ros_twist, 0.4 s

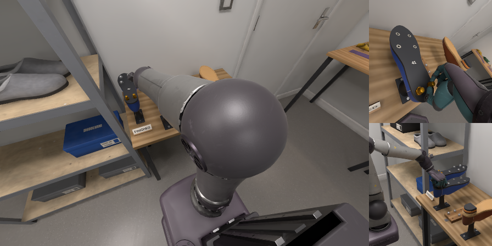R 467 3 167, 0 0 -100, 59 -80 0, 5, tips 18 33 106, 18 61 109, 6 44 64, -10 41 57, -22 41 52. Base. Camera 10 125 626, 56 -25 -79, -40 -91 0

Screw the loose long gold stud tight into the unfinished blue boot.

twist: {linear: {x: 0.002, y: -0.004, z: -0.001}, angular: {x: -0.01, y: 0.00, z: 1.17}}
gripper: {position: 0.014}
thumb: {thumb_x: 0.001, thumb_y: -0.020, thumb_z: 0.005}
index: {index_x: -0.002, index_y: 0.023, index_z: 0.002}
middle: {middle_x: 0.000, middle_y: -0.002, middle_z: 0.011}
ring: {ring_x: 0.000, ring_y: 0.000, ring_z: 0.007}
little: {little_x: 0.000, little_y: -0.003, little_z: 0.007}
cmd_vel: {linear: {x: 0.000, y: 0.000}, angular: {z: 0.000}}
